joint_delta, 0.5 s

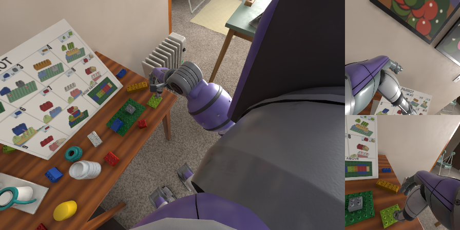R joints 10 14 -3 135 4 -77 40, 412 -186 86, 18 27 -95, 92 -39 7, 49, tips 15 16 124, 24 80 125, 6 79 125, -10 40 66. L joints 21 55 50 124 91 -73 65, 418 336 455, 41 -83 -39, -90 -43 -4, 96, tips 15 12 123, 24 -105 124, 6 -106 125, -10 -40 66. Torso joints 455. Base. Head -40 66. Camera 121 -38 538, 31 -26 -91, -64 -77 0

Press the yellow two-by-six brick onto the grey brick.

R774481347276398352515493t500501500i500498499m500498500r500500501 L500499501499501499499500t500500500i500500500m500500500r500500500 B500500500
